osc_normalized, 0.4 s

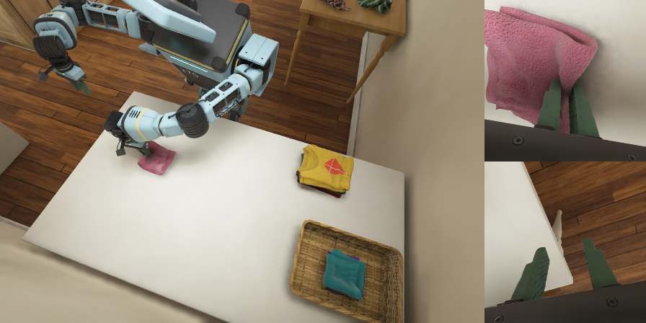R 409 -405 186, 0 0 -100, 3 -100 0, 40. L 487 -65 31, -4 29 -96, 11 -95 -30, 11. Base. Camera 776 510 969, -43 -17 -88, -45 89 5

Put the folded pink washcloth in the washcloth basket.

[0.000, 0.000, 0.000, 0.000, 0.000, 0.000, 0.27, -0.008, 0.095, 0.226, 0.001, -0.003, -0.001, 0.90, 0.000, 0.000, 0.000]
